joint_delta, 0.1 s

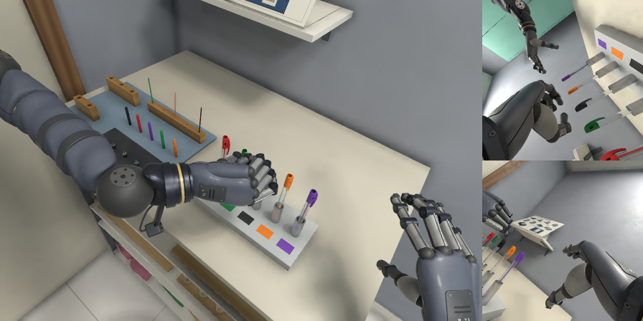R joints 11 61 -39 94 27 38 29, 541 -253 180, 67 60 -43, 32 29 90, 96, tips 15 -12 123, 21 106 124, 4 106 125, -13 107 122, -28 104 102. L joints 53 30 -96 115 -39 -56 9, 521 -22 189, 99 7 -11, -7 100 0, 8, tips 18 -30 107, 18 -64 108, 6 -43 74, -10 -40 66, -21 -39 60. Torso joints 816. Base. Camera 214 -182 553, 58 38 -72, 61 -79 8

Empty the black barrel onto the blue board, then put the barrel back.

Rt500500500i500500500m500500500r500500500l500500500 L480494488465452511538500t500500500i500500500m500500500r500499499l500500500 B500500500
